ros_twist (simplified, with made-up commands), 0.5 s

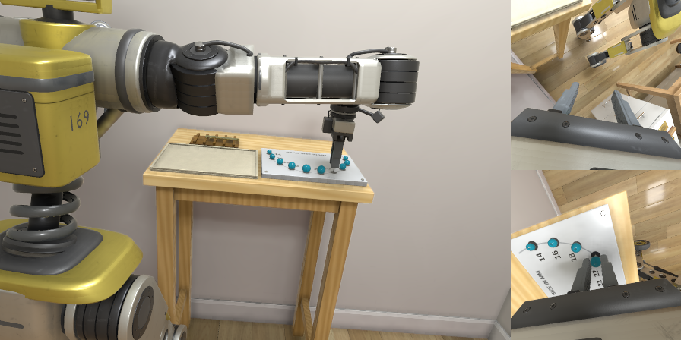R 400 -489 40, 0 -1 -100, -100 -4 0, 19. L 386 161 105, -46 -11 -88, -75 58 32, 60. Base. Camera -505 -369 358, 92 9 -38, 13 -99 9

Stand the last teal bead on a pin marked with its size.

right_twist: {linear: {x: 0.000, y: 0.001, z: -0.026}, angular: {x: 0.01, y: 0.01, z: 0.00}}
right_gripper: {position: 0.029}
left_twist: {linear: {x: 0.000, y: 0.000, z: 0.000}, angular: {x: 0.00, y: 0.00, z: 0.00}}
left_gripper: {position: 0.060}
cmd_vel: {linear: {x: 0.000, y: 0.000}, angular: {z: 0.000}}
